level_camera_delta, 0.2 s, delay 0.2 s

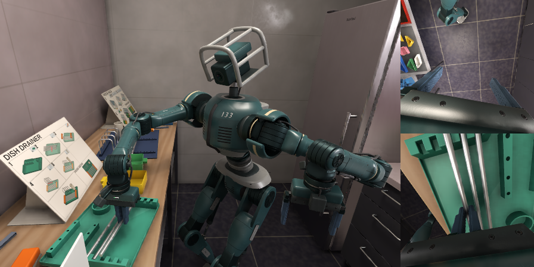R -244 544 600, 1 100 0, -99 1 13, 9. L 301 432 475, 0 100 0, 96 0 -29, 110. Base. Camera 604, 1 35 93, 100 -3 0

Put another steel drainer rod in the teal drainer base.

R500505500500500500491 L500500500 B500500500
